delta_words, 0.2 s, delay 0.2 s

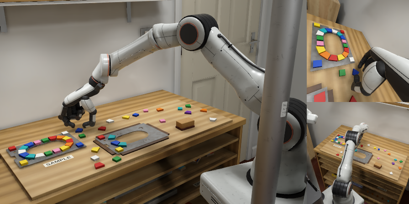R -307 524 1178, 0 100 0, -100 0 10, 15, tips 24 41 154, 25 92 156, 8 62 105, -14 57 94, -31 56 85. Base. Camera 550, 0 33 94, 100 1 0

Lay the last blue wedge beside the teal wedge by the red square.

R down 4 tipaway 0 close 1t500500501i500499500m500500500r500500499l500500500 B500500500
